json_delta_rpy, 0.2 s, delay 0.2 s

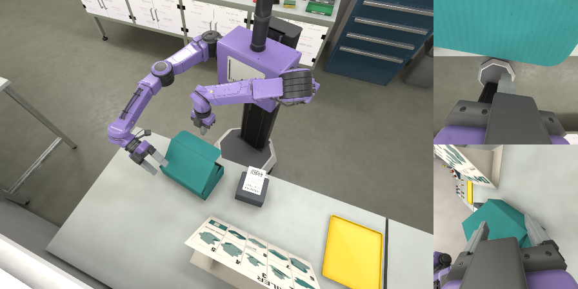R 663 -36 136, -8 81 -59, 49 -48 -73, 80. L 414 -9 141, 8 1 -100, 10 -99 0, 0. Base. Camera 792 407 958, -38 -34 -86, -64 77 -2

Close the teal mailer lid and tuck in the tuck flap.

{"right": {"position": {"x": -8.1, "y": 13.0, "z": -10.6}, "rotation": {"roll": 0.0, "pitch": -1.4, "yaw": 1.2}}}
